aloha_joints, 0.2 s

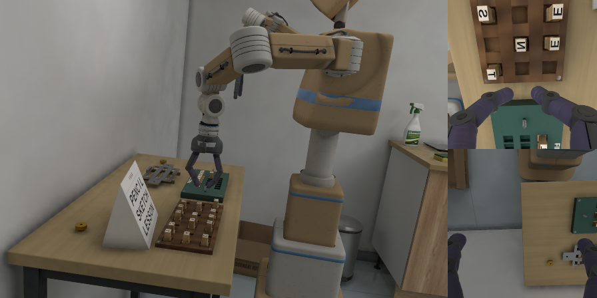R joints 120 28 -101 112 -83 25 83, 354 -205 307, 0 0 -100, 0 100 0, 126, tips 0 -74 146, 0 74 147. L joints 89 42 -114 101 -66 -6 -28, 366 312 80, 0 0 -100, 100 8 0, 19, tips 0 18 146, 0 -18 146. Torso joints 634. Base. Camera 170 1370 443, 13 -96 -23, -98 -16 11
[1.548, 0.741, -1.984, 1.762, -1.146, -0.099, -0.491, 0.15, 0.000, 0.018, 0.146, 0.000, -0.018, 0.146, 2.088, 0.490, -1.759, 1.949, -1.457, 0.439, 1.442, 1.00, 0.000, -0.074, 0.146, 0.000, 0.074, 0.147, 0.634, 0.000, 0.000, 0.000]

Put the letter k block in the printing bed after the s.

[1.583, 0.911, -2.048, 1.720, -1.105, -0.063, -0.701, 0.15, 0.000, 0.018, 0.146, 0.000, -0.019, 0.146, 2.086, 0.489, -1.761, 1.949, -1.456, 0.437, 1.443, 1.00, 0.000, -0.074, 0.146, 0.000, 0.074, 0.147, 0.635, 0.000, 0.000, 0.000]
